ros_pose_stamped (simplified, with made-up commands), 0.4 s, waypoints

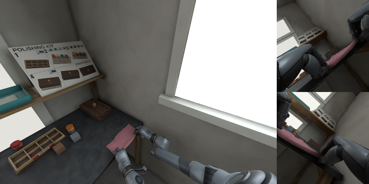R 611 -242 16, 68 40 -62, 53 31 79, 0, tips 17 37 125, 24 52 125, 6 52 125, -13 48 121. L 527 -83 17, 77 15 -62, -61 -11 -79, 0, tips 17 -29 123, 23 -44 123, 6 -46 123, -13 -48 121. Base. Head -25 32. Camera 131 -38 721, 77 -36 -53, -42 -91 0
right_pose: {position: {x: 0.6105, y: -0.2416, z: 0.0159}, orientation: {x: 0.449, y: 0.779, z: 0.379, w: 0.218}}
right_gripper: {position: 0.0000}
right_thumb: {thumb_x: 0.0166, thumb_y: 0.0373, thumb_z: 0.1247}
right_index: {index_x: 0.0239, index_y: 0.0519, index_z: 0.1253}
right_middle: {middle_x: 0.0056, middle_y: 0.0520, middle_z: 0.1251}
right_ring: {ring_x: -0.0127, ring_y: 0.0481, ring_z: 0.1213}
left_pose: {position: {x: 0.5271, y: -0.0831, z: 0.0166}, orientation: {x: -0.690, y: 0.576, z: -0.278, w: 0.338}}
left_gripper: {position: 0.0000}
left_thumb: {thumb_x: 0.0168, thumb_y: -0.0294, thumb_z: 0.1226}
left_index: {index_x: 0.0232, index_y: -0.0441, index_z: 0.1227}
left_middle: {middle_x: 0.0056, middle_y: -0.0457, middle_z: 0.1231}
left_ring: {ring_x: -0.0126, ring_y: -0.0476, ring_z: 0.1211}
base: {forward: 0.0000, left: 0.0000, turn_left: 0.000}
head: {pan: -0.438, tilt: 0.559}

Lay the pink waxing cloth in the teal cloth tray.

right_pose: {position: {x: 0.6112, y: -0.2412, z: 0.0208}, orientation: {x: 0.452, y: 0.780, z: 0.377, w: 0.212}}
right_thumb: {thumb_x: 0.0206, thumb_y: 0.0693, thumb_z: 0.1107}
right_index: {index_x: 0.0219, index_y: 0.0340, index_z: 0.1173}
right_middle: {middle_x: 0.0056, middle_y: 0.0443, middle_z: 0.1205}
right_ring: {ring_x: -0.0122, ring_y: 0.0487, ring_z: 0.1212}
left_pose: {position: {x: 0.5277, y: -0.0835, z: 0.0218}, orientation: {x: -0.692, y: 0.578, z: -0.274, w: 0.335}}
left_thumb: {thumb_x: 0.0199, thumb_y: -0.0544, thumb_z: 0.1143}
left_index: {index_x: 0.0223, index_y: -0.0327, index_z: 0.1175}
left_middle: {middle_x: 0.0056, middle_y: -0.0401, middle_z: 0.1206}
left_ring: {ring_x: -0.0131, ring_y: -0.0481, ring_z: 0.1211}
